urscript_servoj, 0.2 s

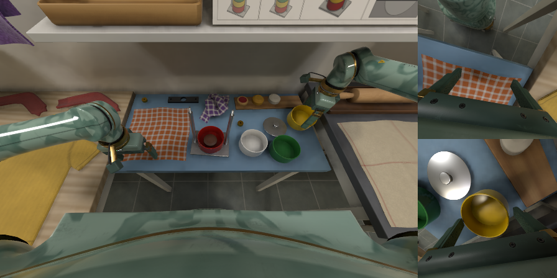R joints 93 59 -99 82 -116 91 -71, 518 -400 53, -5 3 -100, 92 -39 -6, 110. L joints 66 64 -78 135 100 -106 106, 342 251 46, 0 0 -100, -5 100 0, 110. Torso joints 268. Base. Camera 155 2 506, 49 -1 -87, -1 -100 0
servoj([1.6160, 1.0316, -1.7205, 1.4374, -2.0210, 1.5929, -1.2380]) # right
rq_move(0) # right
servoj([1.1508, 1.1149, -1.3531, 2.3561, 1.7449, -1.8461, 1.8556]) # left
rq_move(0) # left
set_torso([0.268])
set_base([0.000, 0.000, 0.0000])

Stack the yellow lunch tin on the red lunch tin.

servoj([1.6250, 1.0462, -1.7192, 1.4653, -2.0315, 1.5961, -1.2249]) # right
servoj([1.1535, 1.1256, -1.3503, 2.3712, 1.7470, -1.8465, 1.8601]) # left
set_torso([0.267])
set_base([0.000, 0.000, 0.0017])
